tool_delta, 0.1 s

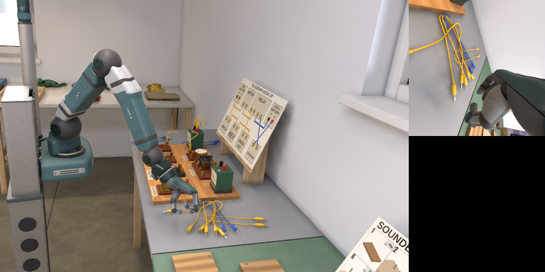R -14 682 1102, 10 85 -52, 99 -3 14, 14, tips 17 26 106, 17 67 107, 6 43 74. Base. Camera 755, 2 33 94, 100 -7 0

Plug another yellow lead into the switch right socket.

R510501506496492493501t500500500i500500500m500500500 B500500500
